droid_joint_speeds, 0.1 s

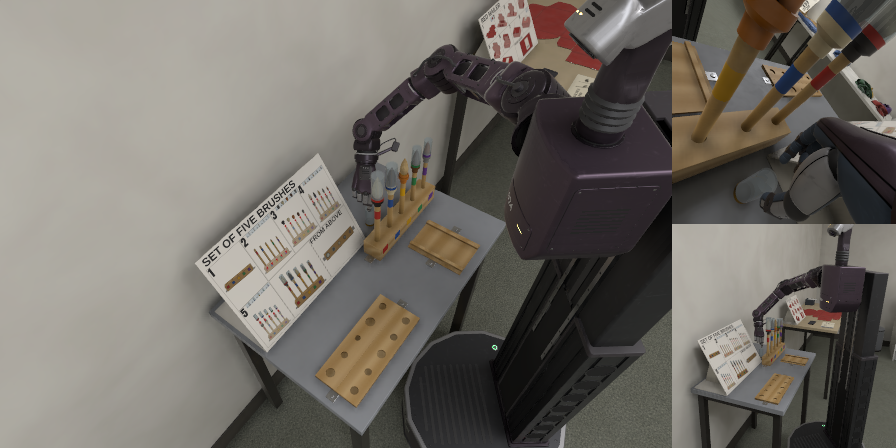R joints 44 69 -88 70 138 -51 -115, 353 -367 92, -1 0 -100, 14 99 0, 22, tips 13 15 104, 13 63 105, 5 36 62, -8 33 55, -17 33 50. Torso joints 803. Base. Camera 389 496 1058, 5 -63 -77, -100 0 -7

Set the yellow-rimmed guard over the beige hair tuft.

[-0.08, -0.15, 0.03, -0.21, 0.05, 0.00, -0.11, 0.73, 0.000, 0.000, 0.000, 0.000, 0.000, 0.000, 0.000, 0.000, 0.000, 0.000, 0.000, 0.000, 0.000, 0.000, 0.000, -0.001, 0.000, 0.000, 0.00]
